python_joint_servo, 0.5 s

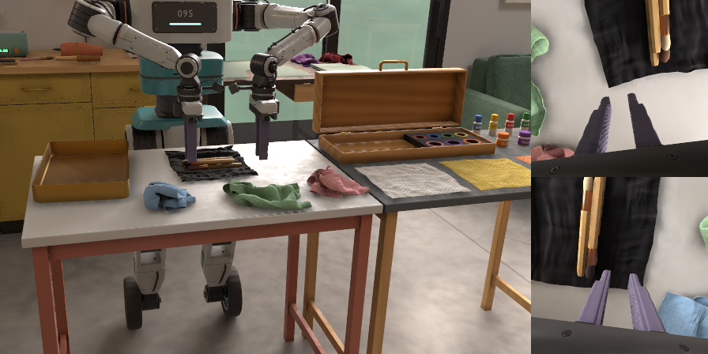R joints 95 14 -114 88 -83 67 -20, 463 -38 62, 0 1 -100, 100 2 0, 28. L joints 94 34 -112 94 92 -70 -30, 478 168 63, -1 1 -100, -100 -1 1, 27. Torso joints 388. Base. Camera 2111 -300 618, -90 27 -35, 27 96 3
right.servo_j([1.664, 0.240, -1.990, 1.527, -1.451, 1.172, -0.346])
right.gripper.move(0.028)
left.servo_j([1.646, 0.589, -1.963, 1.639, 1.614, -1.225, -0.529])
left.gripper.move(0.027)
torso.move(0.388)
base.move(0.000, 0.000, 0.000)

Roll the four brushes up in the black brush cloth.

right.servo_j([1.599, 0.237, -2.008, 1.394, -1.459, 1.147, -0.463])
right.gripper.move(0.025)
left.servo_j([1.592, 0.464, -1.985, 1.560, 1.598, -1.172, -0.473])
